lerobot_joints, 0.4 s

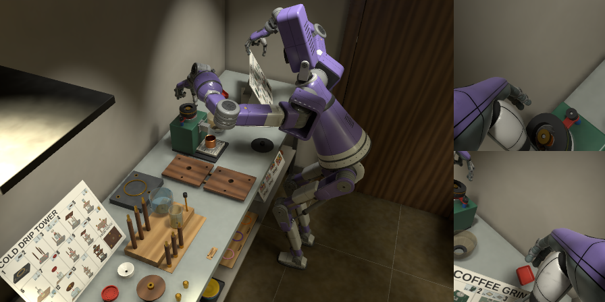R joints 150 73 -77 124 95 -92 44, 422 -250 384, 0 0 -100, 99 15 0, 61, tips 15 9 125, 24 84 125, 7 85 126, -10 41 66. L joints 133 44 -89 92 77 -69 38, 622 152 277, 0 0 -100, -97 24 0, 91, tips 15 6 125, 24 -100 126, 6 -100 126, -10 -40 66. Torso joints 368. Base. Camera -195 1593 1313, 30 -71 -64, -92 -39 1
{"right_j1.pos": 149.8, "right_j2.pos": 73.4, "right_j3.pos": -76.9, "right_j4.pos": 124.2, "right_j5.pos": 94.6, "right_j6.pos": -91.9, "right_j7.pos": 43.7, "right_grip.pos": 63, "right_thumb_x.pos": 15.1, "right_thumb_y.pos": 8.5, "right_thumb_z.pos": 124.7, "right_index_x.pos": 24.0, "right_index_y.pos": 84.1, "right_index_z.pos": 125.5, "right_middle_x.pos": 6.7, "right_middle_y.pos": 84.9, "right_middle_z.pos": 125.6, "right_ring_x.pos": -9.8, "right_ring_y.pos": 40.5, "right_ring_z.pos": 65.8, "left_j1.pos": 133.1, "left_j2.pos": 43.8, "left_j3.pos": -89.3, "left_j4.pos": 92.3, "left_j5.pos": 77.2, "left_j6.pos": -68.7, "left_j7.pos": 37.7, "left_grip.pos": 95, "left_thumb_x.pos": 15.0, "left_thumb_y.pos": 6.4, "left_thumb_z.pos": 124.7, "left_index_x.pos": 23.6, "left_index_y.pos": -99.6, "left_index_z.pos": 125.7, "left_middle_x.pos": 5.8, "left_middle_y.pos": -100.5, "left_middle_z.pos": 125.8, "left_ring_x.pos": -9.5, "left_ring_y.pos": -40.5, "left_ring_z.pos": 65.8, "t1.pos": 368.1, "forward.pos": 0.0, "left.pos": 0.0, "turn_left.pos": 0.0}

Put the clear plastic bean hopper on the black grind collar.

{"right_j1.pos": 149.8, "right_j2.pos": 73.4, "right_j3.pos": -76.9, "right_j4.pos": 124.2, "right_j5.pos": 94.6, "right_j6.pos": -91.9, "right_j7.pos": 43.7, "right_grip.pos": 63, "right_thumb_x.pos": 15.1, "right_thumb_y.pos": 8.4, "right_thumb_z.pos": 124.7, "right_index_x.pos": 23.9, "right_index_y.pos": 84.5, "right_index_z.pos": 125.5, "right_middle_x.pos": 6.7, "right_middle_y.pos": 84.9, "right_middle_z.pos": 125.7, "right_ring_x.pos": -9.8, "right_ring_y.pos": 40.5, "right_ring_z.pos": 65.8, "left_j1.pos": 133.1, "left_j2.pos": 43.8, "left_j3.pos": -89.3, "left_j4.pos": 92.3, "left_j5.pos": 77.2, "left_j6.pos": -68.7, "left_j7.pos": 37.7, "left_grip.pos": 100, "left_thumb_x.pos": 14.9, "left_thumb_y.pos": 26.8, "left_thumb_z.pos": 115.1, "left_index_x.pos": 22.1, "left_index_y.pos": -120.9, "left_index_z.pos": 114.7, "left_middle_x.pos": 5.3, "left_middle_y.pos": -117.6, "left_middle_z.pos": 117.2, "left_ring_x.pos": -12.6, "left_ring_y.pos": -62.0, "left_ring_z.pos": 101.0, "t1.pos": 368.1, "forward.pos": -0.1, "left.pos": 0.0, "turn_left.pos": 0.0}
